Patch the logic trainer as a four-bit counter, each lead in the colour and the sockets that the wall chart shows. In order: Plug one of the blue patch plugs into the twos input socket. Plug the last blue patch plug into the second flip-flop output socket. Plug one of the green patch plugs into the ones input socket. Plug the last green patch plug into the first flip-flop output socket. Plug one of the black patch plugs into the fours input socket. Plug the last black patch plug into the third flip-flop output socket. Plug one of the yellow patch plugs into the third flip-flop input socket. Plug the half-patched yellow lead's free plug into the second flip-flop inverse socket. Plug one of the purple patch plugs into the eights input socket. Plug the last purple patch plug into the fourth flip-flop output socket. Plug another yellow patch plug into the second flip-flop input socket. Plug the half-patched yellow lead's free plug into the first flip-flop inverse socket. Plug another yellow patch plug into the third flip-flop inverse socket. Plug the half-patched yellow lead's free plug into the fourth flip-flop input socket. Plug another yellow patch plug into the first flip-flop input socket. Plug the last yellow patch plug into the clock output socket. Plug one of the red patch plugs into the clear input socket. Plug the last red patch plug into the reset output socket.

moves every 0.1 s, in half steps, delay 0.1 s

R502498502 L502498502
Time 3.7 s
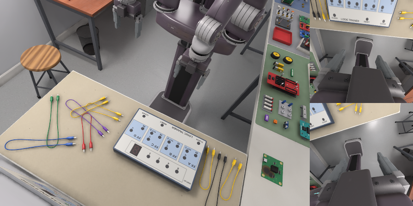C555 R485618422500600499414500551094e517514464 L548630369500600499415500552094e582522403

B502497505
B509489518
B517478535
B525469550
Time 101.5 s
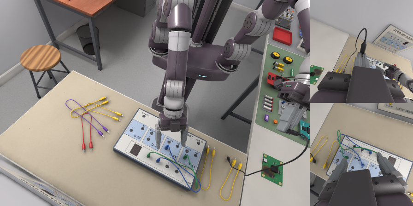C555 R536660311507581442401500487090e529570398 L601595301461556426408480533003e620551412

L482392486484500522500
L478408490486504520500
R500498502 L474428492488506516500
L470440496492508514500
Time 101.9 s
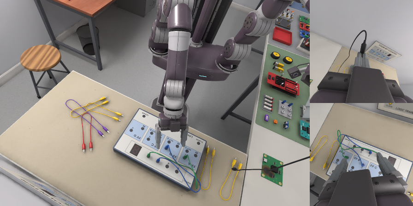C555 R536660311507581442401500487090e529570398 L597572298454540421412469536003e620550413

L466452500494510512500
L462462502494510510500
L458470504494512508500
L450474506496514508500
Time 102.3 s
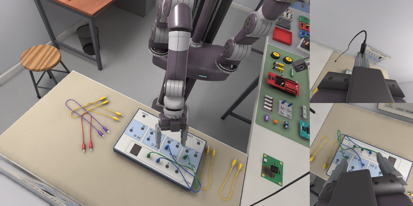C555 R536660311507581442401500487090e529570398 L590562297445531422417464543003e620551411

L440482510496516508500
L434488514496518508500
L430488518496518508500
L428488520496518508500
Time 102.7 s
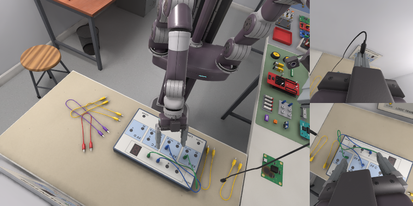C555 R536660311507581442401500487090e529570398 L578558298435526428425460553003e619551408

L426488520494518508500
L424488520494516508500
L430492520496512506500
L438494518498510504500
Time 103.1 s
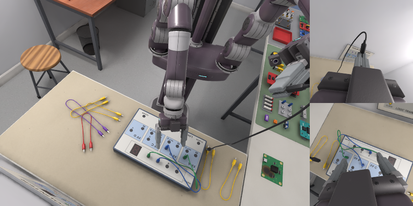C555 R536660311507581442401500487090e529570398 L561555302425520436435459564003e616552407

L446496516498506502500
L454498514
L458498514
L456498514
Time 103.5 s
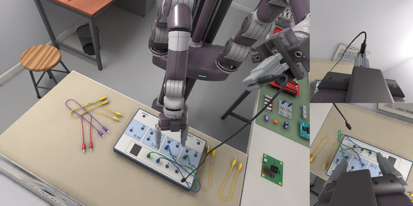C555 R536660311507581442401500487090e529570398 L549555305422518440439458567003e613552406

L456498514
L460498514
L468498510
L478496508
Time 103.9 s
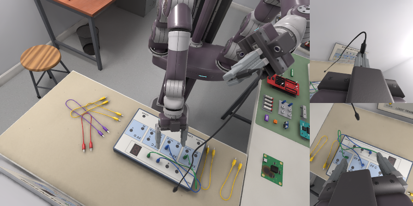C555 R536660311507581442401500487090e529570398 L540555307422518440439458567003e611552406

L488498506
hold
hold
hold
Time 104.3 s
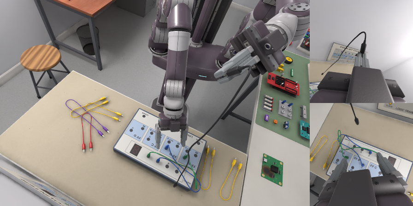C555 R536660311507581442401500487090e529570398 L537555308422517440439458567003e610552406

hold
hold
hold
hold
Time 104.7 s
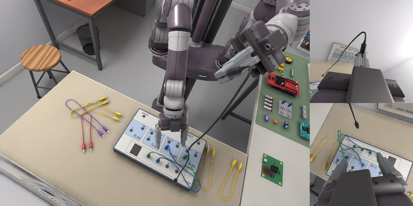C555 R536660311507581442401500487090e529570398 L537555308422517440439458567003e610552406

hold
hold
hold
hold
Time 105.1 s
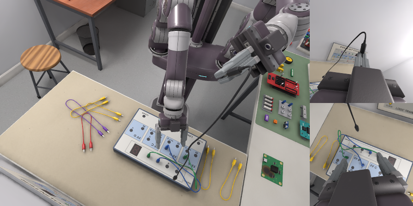C555 R536660311507581442401500487090e529570398 L537555308422517440439458567003e610552406

hold
hold
hold
hold
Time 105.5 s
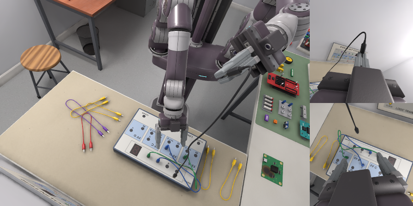C555 R536660311507581442401500487090e529570398 L537555308422517440439458567003e610552406

hold
hold
hold
hold
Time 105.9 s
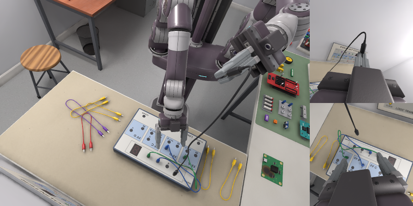C555 R536660311507581442401500487090e529570398 L537555308422517440439458567003e610552406

hold
hold
hold
hold
